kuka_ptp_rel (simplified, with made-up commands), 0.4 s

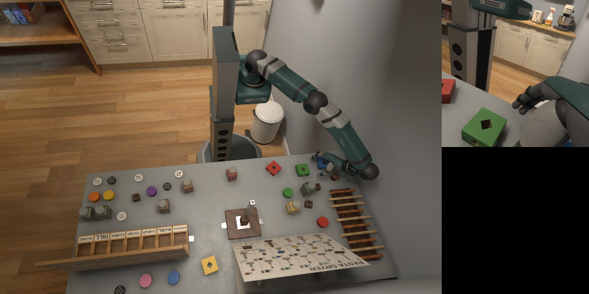R joints 56 82 35 111 -140, 322 -442 73, -48 2 -88, -6 100 5, 74, tips 15 2 125, 21 91 126, 4 91 125. Torso joints 696. Base. Camera -239 -894 1115, 9 50 -86, 99 -11 3

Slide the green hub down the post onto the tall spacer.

PTP_REL {A1 2.59, A2 -5.51, A3 14.48, A4 -9.31, A5 -1.11}
GRIP(74.0)
